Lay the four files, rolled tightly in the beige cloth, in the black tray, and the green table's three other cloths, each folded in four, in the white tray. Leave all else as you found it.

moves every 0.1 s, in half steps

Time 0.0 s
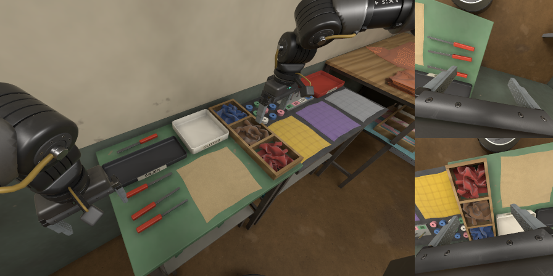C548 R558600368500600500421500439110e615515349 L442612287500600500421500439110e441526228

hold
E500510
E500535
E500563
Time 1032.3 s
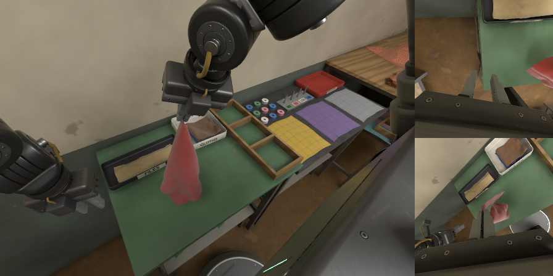C548 R488567323468590529594528519002e560483335 L436616293512599508595486529030e407533231

R476506482495504504500
R483504489
R493500493499500502500
R499500497
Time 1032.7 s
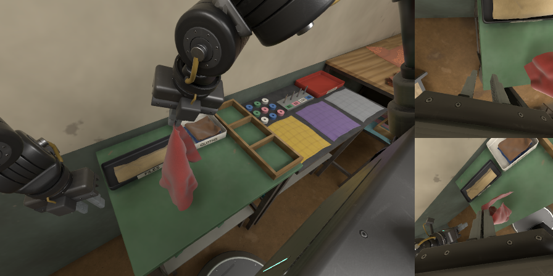C548 R485568321467590528594530517002e557484334 L436616293512599508595486529030e407533231

hold
hold
hold
hold
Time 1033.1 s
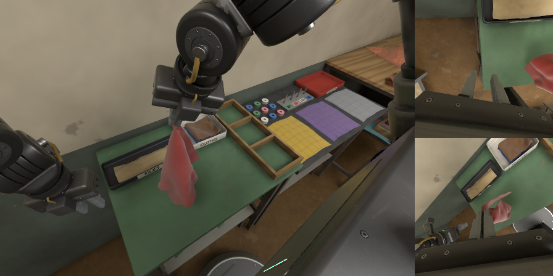C548 R485568321466590528594530517002e557484334 L436616293512599508595486529030e407533231

hold
hold
hold
hold
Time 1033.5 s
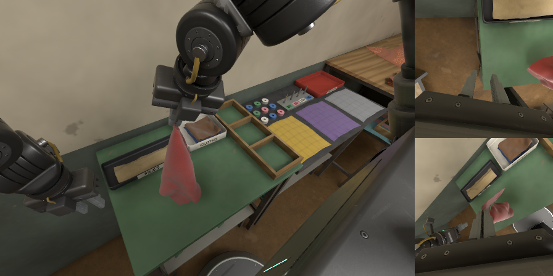C548 R485568321466590528594530517002e557484334 L436616293512599508595486529030e407533231

hold
hold
hold
hold
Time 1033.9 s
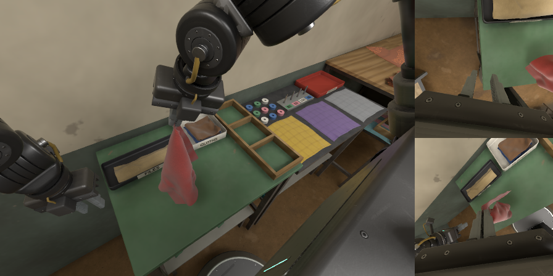C548 R485568321467590528594530517002e557484334 L436616293512599508595486529030e407533231

hold
hold
hold
hold
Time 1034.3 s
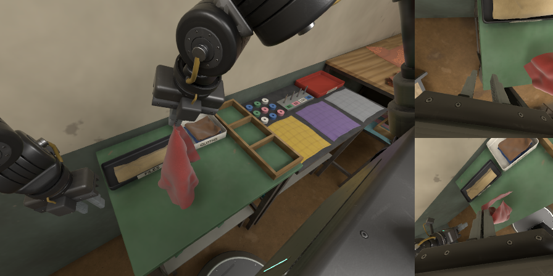C548 R485568321467590528594530517002e557484334 L436616293512599508595486529030e407533231

hold
hold
hold
hold
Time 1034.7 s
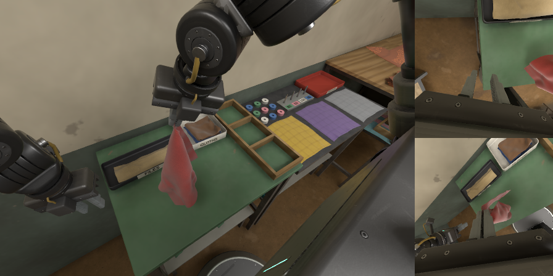C548 R485568321467590528594530517002e557484334 L436616293512599508595486529030e407533231

hold
hold
hold
hold
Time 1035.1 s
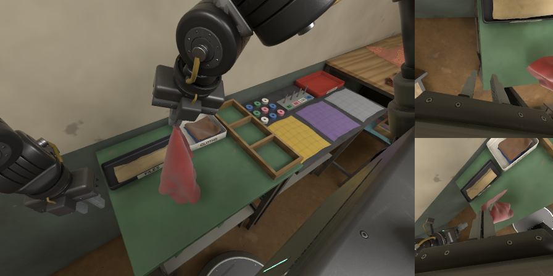C548 R485568321467590528594530517002e557484334 L436616293512599508595486529030e407533231

hold
hold
hold
hold
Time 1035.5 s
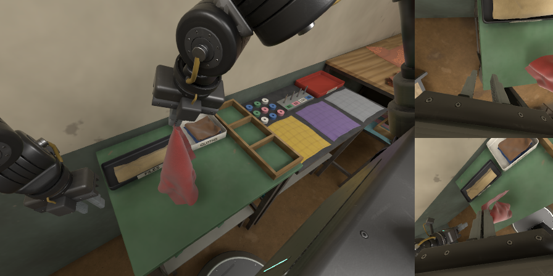C548 R485568321467590528594530517002e557484334 L436616293512599508595486529030e407533231

hold
hold
hold
hold
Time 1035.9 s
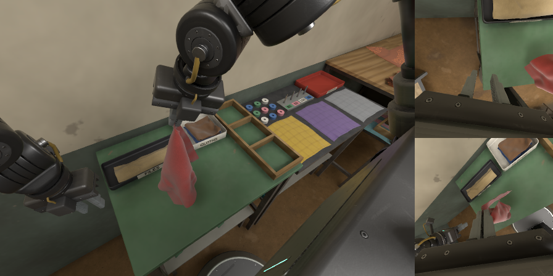C548 R485568321467590528594530517002e557484334 L436616293512599508595486529030e407533231

hold
hold
hold
hold
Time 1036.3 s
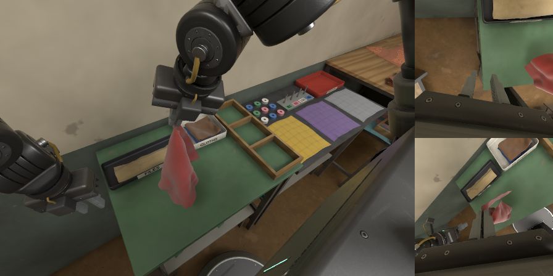C548 R485568321467590528594530517002e557484334 L436616293512599508595486529030e407533231

hold
hold
R500498500500496500500
R498498499503492499500
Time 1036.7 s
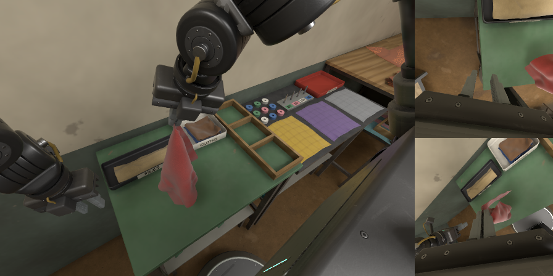C548 R485568321466590527594529519002e557484334 L436616293512599508595486529030e407533231

R499500497505488496500
R499500497506486494500
R498500496506482494500
R497500498508478495500
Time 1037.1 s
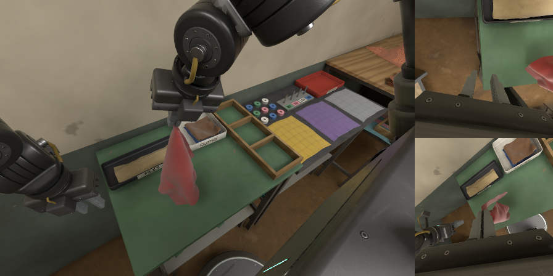C548 R485568320466590527592525531002e557484334 L436616293512599508595486529030e407533231

R497500498508476495500
R498500496509474494500
R498500496510472492500
R496500495511470490500e500494488
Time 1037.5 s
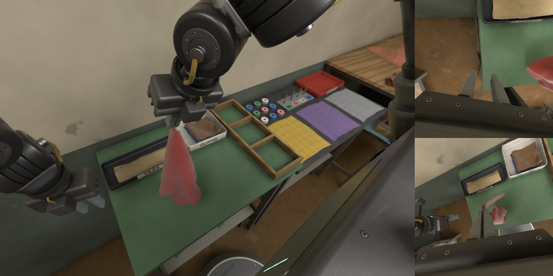C548 R484568319466590527585517550002e556484333 L436616293512599508595486529030e407533231

R494500494511468490500
R496500495511468490500
R496500495511466490500
R496502495511466490500
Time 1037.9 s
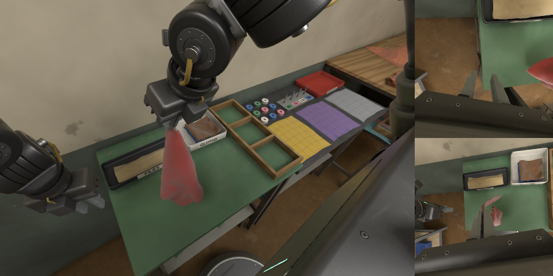C548 R483568318466590526571507570002e556483331 L436616293512599508595486529030e407533231

R496502495513466491500
R497500493513466491500
R497500493510466492500
R496500495510466492500
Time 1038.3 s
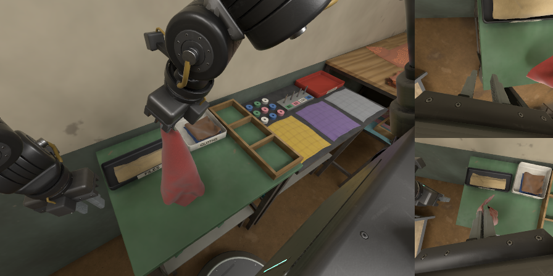C548 R482568317465591525551496586002e556482330 L436616293512599508595486529030e407533231

R498502496510468492500e501496491
R498502496510470492500
R496502495510470492500
R496500495509472494500
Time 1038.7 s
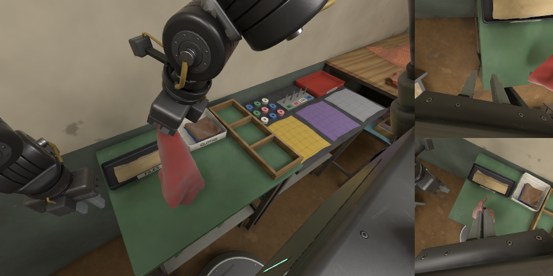C548 R481569316465591523530487595002e556482329 L436616293512599508595486529030e407533231

R498502496507476493500
R498502496506478494500
R498502496506480494500
R499502497505484496500
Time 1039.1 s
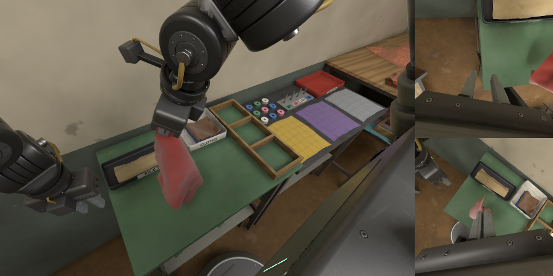C548 R481569315466591522514482597002e555482328 L436616293512599508595486529030e407533231

R499502497502488497500
R499502497502492497500
R501504498499494497500
R503514499
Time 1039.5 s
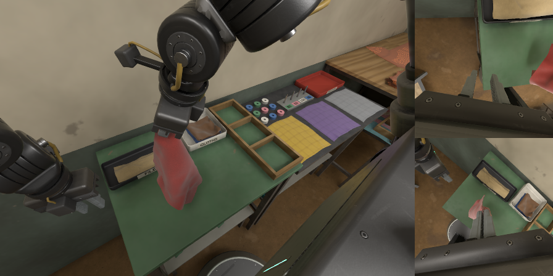C548 R481570315466592521508481598002e555482329 L436616293512599508595486529030e407533231

R504526500497500498500
R506536502494500494500
R506540502494500494500
R503536502495498497500e488514511
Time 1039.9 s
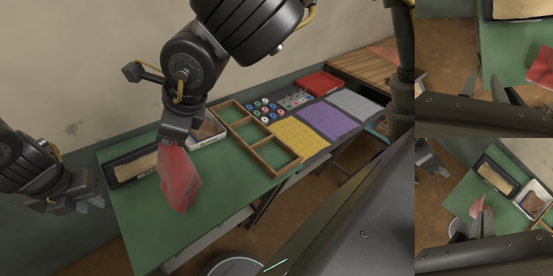C548 R482578315469594517508484598002e552486332 L436616293512599508595486529030e408533231

R504526500497498498500e492510509
R503512499497500498500e497506505
Re499502502
R500500500500500500500
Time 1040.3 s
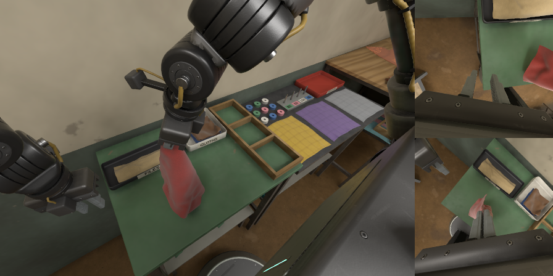C548 R482580315470594516507486599002e551487333 L436616293512599508595486529030e408533231

hold
hold
hold
hold
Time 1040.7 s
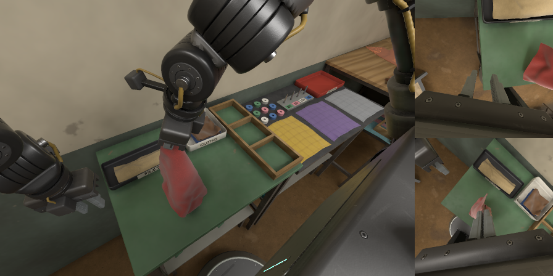C548 R482580315470594516507486599002e551487333 L436616293512599508595486529030e408533231

hold
hold
hold
hold
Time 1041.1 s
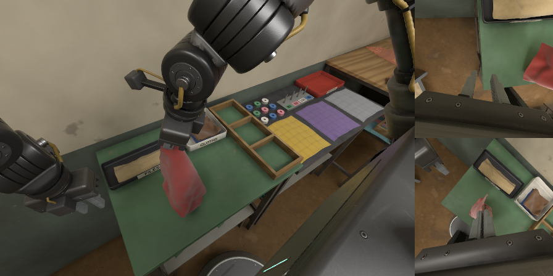C548 R482580315470594516507486599002e551487333 L436616293512599508595486529030e408533231

hold
hold
hold
hold
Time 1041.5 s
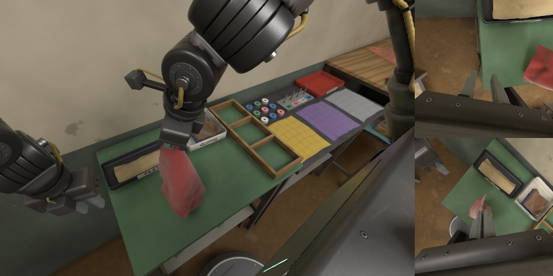C548 R482580315470594516507486599002e551487333 L436616293512599508595486529030e408533231

hold
hold
hold
hold
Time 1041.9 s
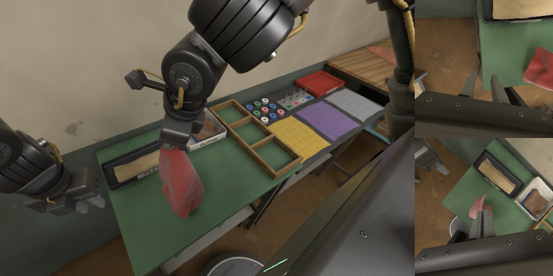C548 R482580315470594516507486599002e551487333 L436616293512599508595486529030e408533231

hold
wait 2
R503504502
R508510505498502499500
R513520509495502497500
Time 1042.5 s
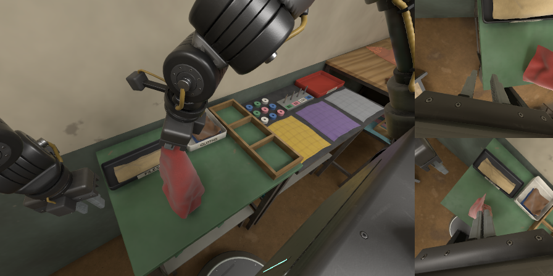C548 R482581316471594516508486599002e551487334 L436616293512599508595486529030e408533231

R519530512493502496500
R524538515493502496500
R527540517493504496500
R529542518493504496500
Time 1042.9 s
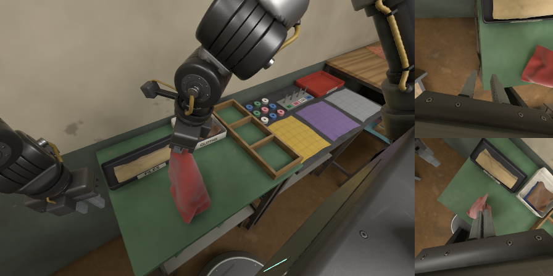C548 R487589319474596512509491599002e551491340 L436616293512599508595486529030e407533231

R527542517493506496500
R527540517493506496500 L502500501
R525538516493506496500 L503500502
R525536516492508497500 L506500506
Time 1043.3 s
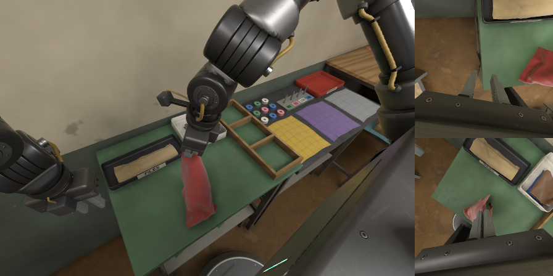C548 R493597322477597508513495599002e552497348 L436616293512599508595486530030e408533232

R525536516494512498500 L508502510
R527538517494514498500 L510502514
R527540517492514497500e503522525 L513502518e506492520
R527542517492516497500e504524527 L516502520502500501500
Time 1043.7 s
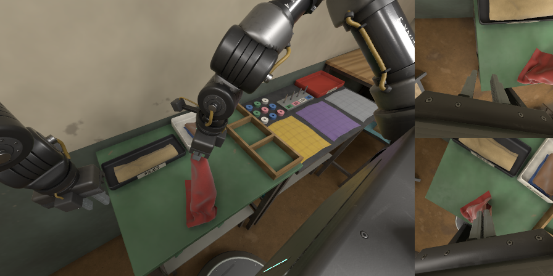C548 R498606326479598505522500597002e552502354 L438616296512599508595486529030e408532235

R527538517492516497500 L517504522
R529538518494516498500 L518506523
R529540518494518498500 L518504524
R529540518493520496500 L518504523
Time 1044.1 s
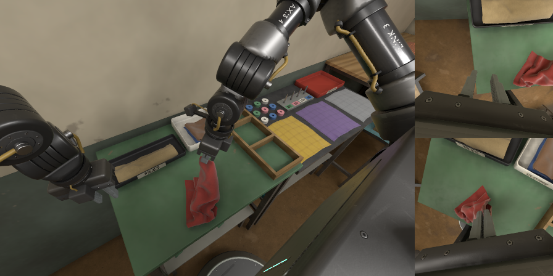C548 R504614329481598502535505594002e554508361 L442617301511599509595487529030e410532241

R527540517493518496500 L518506523
R529540518492518497500 L518508521
R530540519492520497500 L518508521499500502500
R531542522492522497500 L520512525
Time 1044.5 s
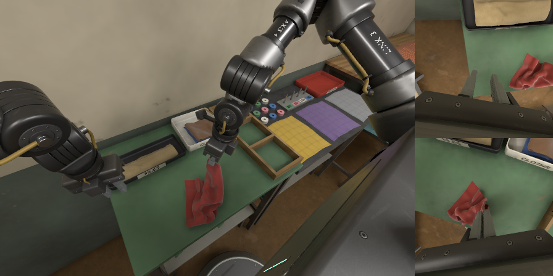C548 R510623333483599499547509588002e556516367 L446619305511599508595487529030e412533247

R533546523490522496500 L521516527498500503500
R536550525490524496500e527540536 L522520528498500503500
R536550525490526496500e528540534 L522522528498500503500
R535546523490524496500e535548539 L523522527498500503500
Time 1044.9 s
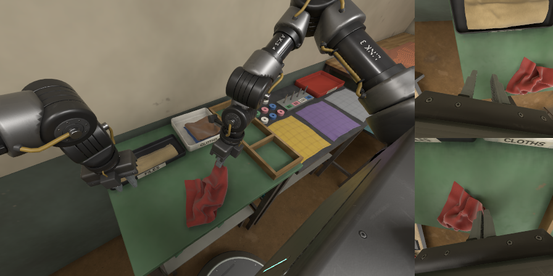C548 R517633338485599495562513577002e562524375 L450623311509599507595490529030e415534256

R533542523490524496500e545562545 L523522524498500503500
R529538521492522497500 L519520522498500503500
R524532518494518498500 L516518520498500503500
R517522511494512498500 L510512514498500503500
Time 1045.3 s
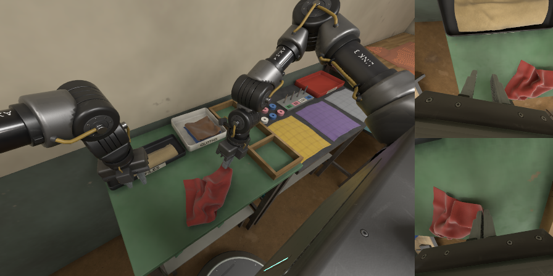C548 R523641343486599491574516566002e570535382 L454627316506600505595493530030e419537264

R510514506497508498500 L507508507
R505506503498504499500
R503502499
hold
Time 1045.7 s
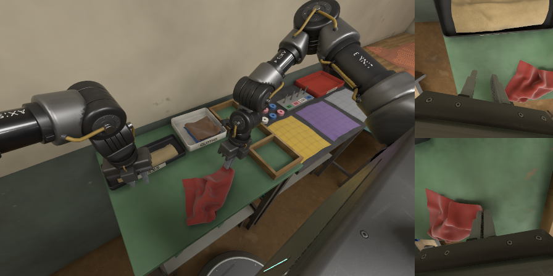C548 R525643344486599490576517563002e572537383 L455628317505600504595494530030e420537267

hold
R500500500 L516504508
L532512516499502502500
L555522526499506502500
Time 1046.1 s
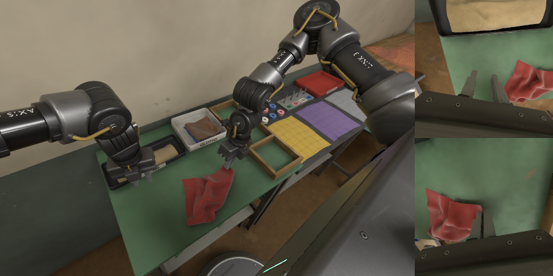C548 R525643343487599490576517563002e572537383 L459629318505600504595494529030e422538270

L573528535499508502500e548514566
L582532538496506502500e559518575
L582534538496506502500e564524574
L569532532e553526558
